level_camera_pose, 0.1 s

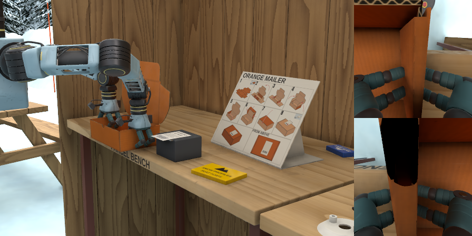R -136 433 1520, 2 100 -2, -57 3 82, 3, tips 19 -10 107, 19 9 107, -19 9 107, -19 -10 108. L -276 410 1717, 0 100 0, -57 0 82, 15, tips 19 14 106, 19 -18 107, -19 -18 107, -19 14 107. Base. Camera 1289, 0 20 98, 100 0 0
R466608630502600498443503582003t500500500i500500500m500500500r500500500 L431602679500600500443500582015t500500500i500500500m500500500r500500500 B500500500

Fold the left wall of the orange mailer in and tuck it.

R466611630502600497443503582000t500512490i500483483m500484483r500519482 L431603680500600500443500582001t500492494i500513491m500514492r500487489
